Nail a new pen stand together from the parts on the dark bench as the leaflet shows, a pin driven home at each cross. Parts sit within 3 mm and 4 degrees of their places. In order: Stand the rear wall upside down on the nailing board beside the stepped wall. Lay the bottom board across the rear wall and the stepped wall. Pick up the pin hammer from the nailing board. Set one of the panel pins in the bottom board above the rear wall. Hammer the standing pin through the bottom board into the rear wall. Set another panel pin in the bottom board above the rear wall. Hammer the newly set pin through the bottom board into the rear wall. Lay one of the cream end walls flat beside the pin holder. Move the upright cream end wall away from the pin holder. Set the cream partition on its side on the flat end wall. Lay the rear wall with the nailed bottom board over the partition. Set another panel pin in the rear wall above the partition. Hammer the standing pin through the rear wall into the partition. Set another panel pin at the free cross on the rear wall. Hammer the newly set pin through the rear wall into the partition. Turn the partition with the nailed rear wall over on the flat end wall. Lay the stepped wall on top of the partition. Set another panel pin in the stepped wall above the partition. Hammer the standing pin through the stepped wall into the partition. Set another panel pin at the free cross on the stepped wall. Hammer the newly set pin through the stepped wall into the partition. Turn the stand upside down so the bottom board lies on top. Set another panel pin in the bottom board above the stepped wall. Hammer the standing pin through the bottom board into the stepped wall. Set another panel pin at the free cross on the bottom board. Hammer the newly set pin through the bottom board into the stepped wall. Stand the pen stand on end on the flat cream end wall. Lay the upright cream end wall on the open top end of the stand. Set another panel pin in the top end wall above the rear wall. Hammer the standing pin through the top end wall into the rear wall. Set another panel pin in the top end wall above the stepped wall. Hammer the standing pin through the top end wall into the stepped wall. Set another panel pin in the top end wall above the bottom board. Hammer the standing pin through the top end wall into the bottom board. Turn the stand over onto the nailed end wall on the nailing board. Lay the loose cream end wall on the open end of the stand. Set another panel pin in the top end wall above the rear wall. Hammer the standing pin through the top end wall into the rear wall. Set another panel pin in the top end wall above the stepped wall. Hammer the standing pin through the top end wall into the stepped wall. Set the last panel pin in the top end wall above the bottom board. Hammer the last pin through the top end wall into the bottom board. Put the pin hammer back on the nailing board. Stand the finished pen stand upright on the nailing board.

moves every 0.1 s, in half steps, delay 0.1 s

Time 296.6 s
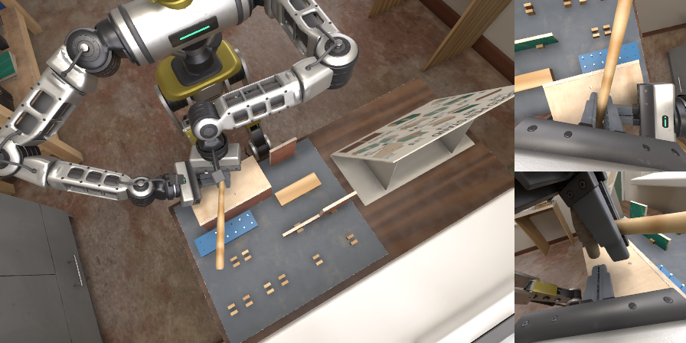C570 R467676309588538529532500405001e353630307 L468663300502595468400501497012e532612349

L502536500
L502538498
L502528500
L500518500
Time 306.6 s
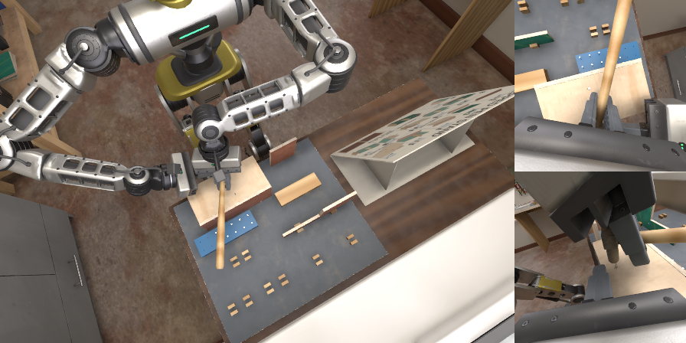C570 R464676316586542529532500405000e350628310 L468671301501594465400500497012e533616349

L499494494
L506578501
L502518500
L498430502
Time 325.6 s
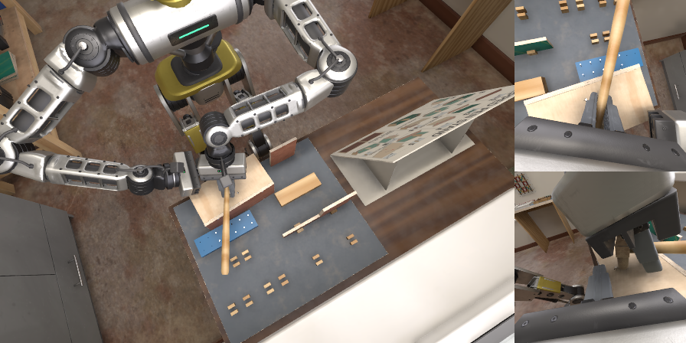C570 R466676316586542529532500405000e351628308 L470674296500591459400498497012e535621351

R500510500 L491434516
R500508500 L492454512
L497476505
L500510500
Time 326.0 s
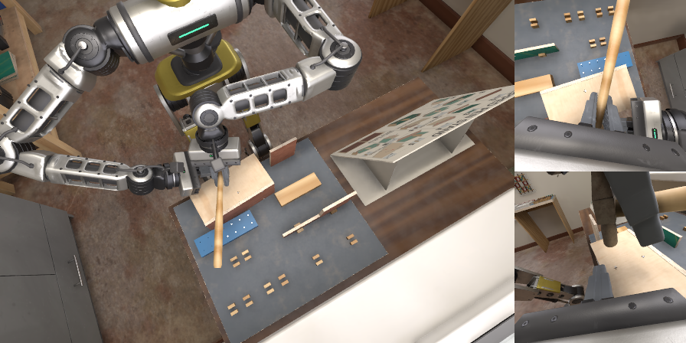C570 R466676316586542529532499405000e351628308 L468660300500591459400499497012e534615350

L509604496
L514666497
L504540501
R500500498500500500500 L500500498498500500500
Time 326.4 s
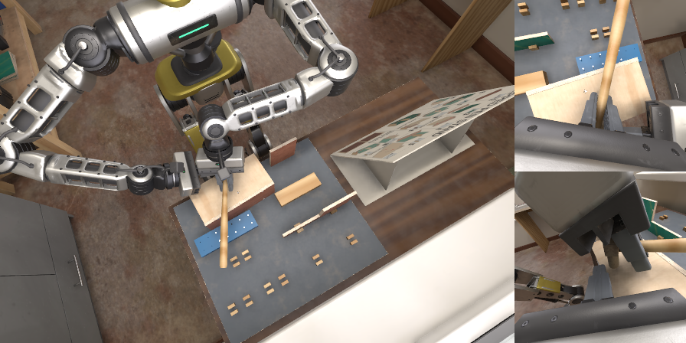C570 R466676316586542529532499405000e351628308 L469675300499591459400498497012e535623351

hold
L498502498
hold
hold
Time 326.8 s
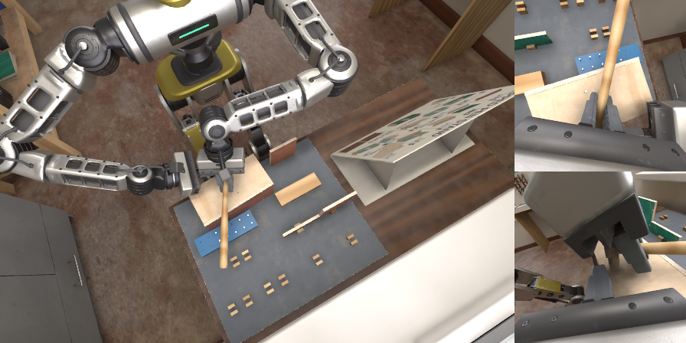C570 R465676316586542529532499405000e351628309 L469674300499591459400498497012e535623352

R500500500 L498484500
R500498500500500502500 L498466500
R500502500 L496444501
R500508500 L496436503500500498500
L496444503
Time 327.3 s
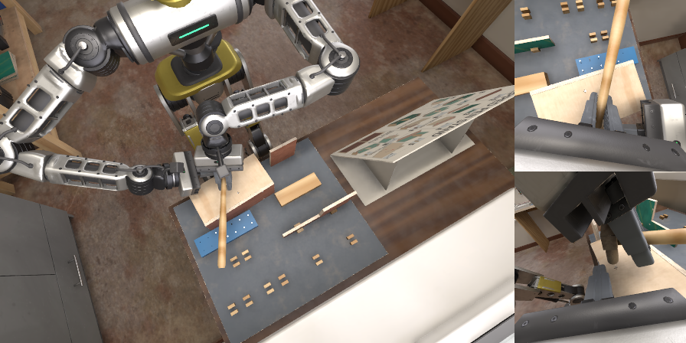C570 R466676316586542529532500405000e351628308 L468668300499591459400498497012e535619351

R500508498 L498460500
L500478500
L502510500
L509604496
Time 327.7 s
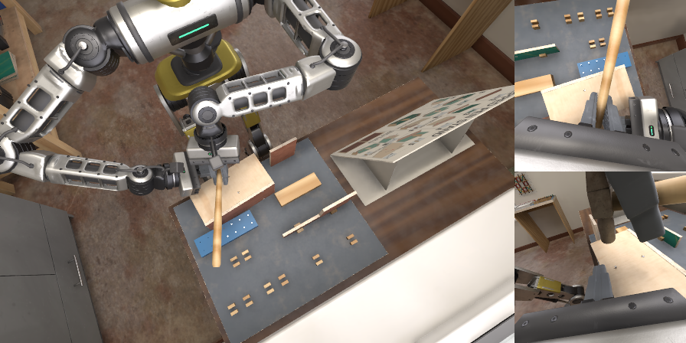C570 R466676316586542529532499405000e351628309 L468659300500591459400499497012e534615350

L513668495
L504542499
R500500498500500500500 L500502498498500500500
hold
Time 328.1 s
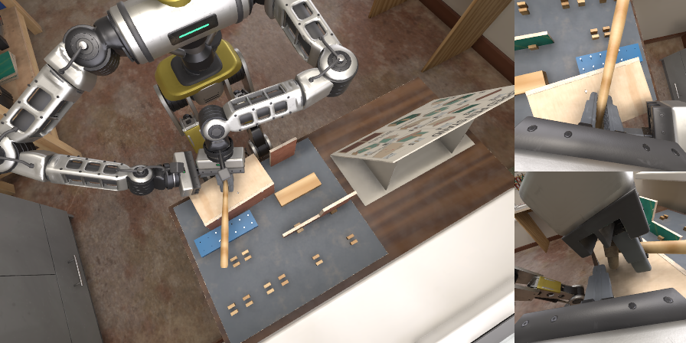C570 R466676316586542529532499405000e351628309 L469674300500591459400499497012e535623351

hold
hold
hold
R502500500 L498484500
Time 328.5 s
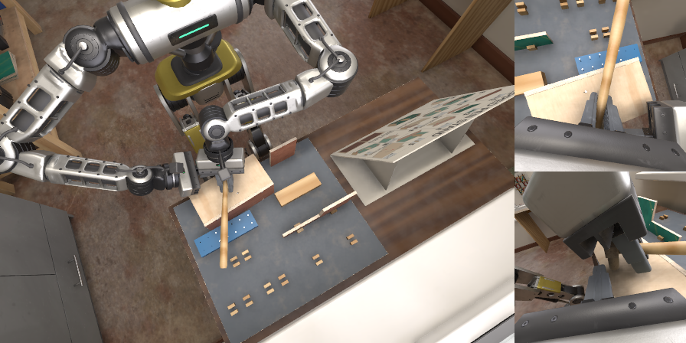C570 R465676316586542529532500405000e351628309 L469674299500591458400498497012e535623352

R502498500500500502500 L496466501
R500502500 L496444501500500500500
R500508500 L496436503
R500510500 L496444503
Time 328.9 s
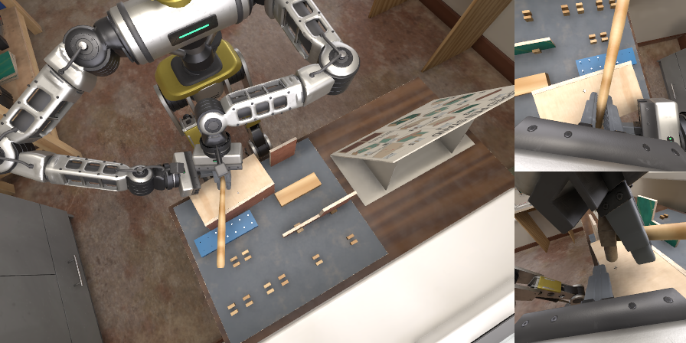C570 R466676316586542529532500405000e351628308 L468666300500591459400498497012e535620351

L498460500502500498500
L500480498
L502510500
L507604496
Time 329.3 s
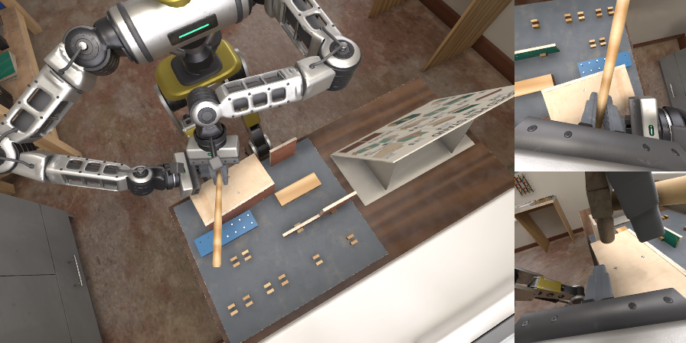C570 R466676316586541529532500405000e351628308 L468660300500591459400499497012e534615350

L514668497
L504542499
R500500498500500500500 L500500498498500500500
R500502498
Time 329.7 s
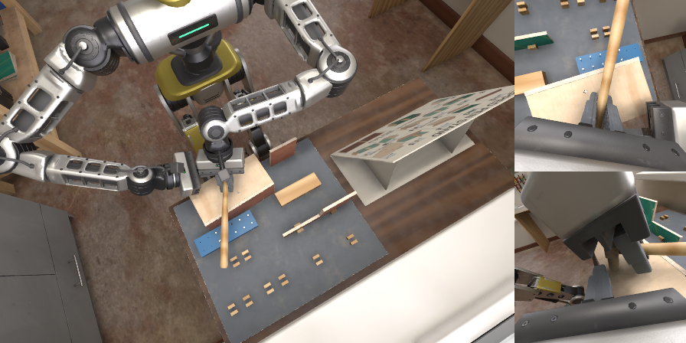C570 R466676316586541529532500405000e351628308 L469675300500591459400499497012e534623351

L498502498
hold
hold
R500500500500500502500 L500484500
R500498500 L498466500
